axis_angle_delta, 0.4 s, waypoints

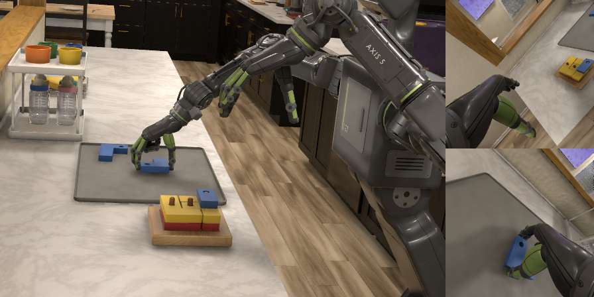R 520 -336 945, 1 0 -100, 100 2 1, 73, tips 15 3 125, 24 91 126, 6 91 125, -10 40 62, -21 39 57. L 403 346 1265, 0 0 -100, -96 29 0, 96, tips 15 12 123, 21 -106 124, 4 -106 125, -13 -107 122, -28 -104 102. Base. Camera 687 1575 1555, -17 -95 -28, -98 15 9

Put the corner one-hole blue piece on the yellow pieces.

right position: -0.4 1.9 6.8; rotation: 0.01 -0.02 1.00 4.5; gripper: 5.8; thumb: 0.1 2.0 -0.1; index: 0.0 -1.2 0.0; middle: 0.0 -0.9 -0.1; ring: 0.0 0.1 -0.5; little: 0.0 0.1 -0.4
left position: -0.1 0.0 0.0
base: 0.0 0.0 0.0
